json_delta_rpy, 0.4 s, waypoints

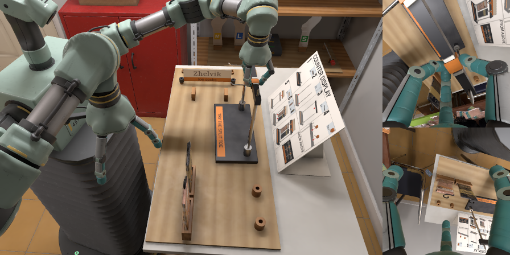R 363 -182 1219, 0 0 -100, 0 100 0, 142, tips 0 -82 147, 71 41 147, -71 41 147. L 578 269 1122, -1 3 -100, 96 29 0, 15, tips 0 32 147, 5 -4 146, -6 -5 146. Base. Camera 656 -520 1730, -24 64 -73, 94 33 -2

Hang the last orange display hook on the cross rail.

{"right": {"position": {"x": 0.7, "y": 0.2, "z": -0.2}, "rotation": {"roll": 0.0, "pitch": 0.1, "yaw": 0.0}}, "left": {"position": {"x": 0.7, "y": 0.4, "z": -0.5}, "rotation": {"roll": 0.0, "pitch": 0.2, "yaw": 0.0}, "grip": 0.13, "thumb": {"thumb_x": 0.0, "thumb_y": 2.5, "thumb_z": 0.0}, "index": {"index_x": 2.1, "index_y": -1.1, "index_z": 0.1}, "middle": {"middle_x": -2.3, "middle_y": -1.1, "middle_z": 0.1}}}
